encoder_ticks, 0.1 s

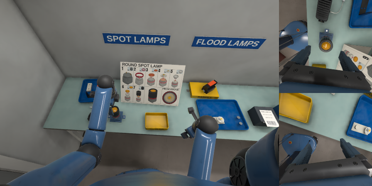R joints 24 -22 133 0 -98 136, 320 -323 150, 21 -10 -97, 33 -93 16, 94. L joints -15 19 92 0 -110 -90, 527 95 159, 1 0 -100, 97 -26 1, 94. Torso joints 772. Base. Camera 102 -9 887, 56 -7 -82, -13 -99 0
2322,1802,3563,2048,935,3590,94,1876,2262,3095,2048,791,1024,94,772,0,0,2048

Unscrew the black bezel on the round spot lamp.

2322,1801,3563,2048,935,3590,94,1876,2261,3089,2049,797,944,72,772,0,0,2048
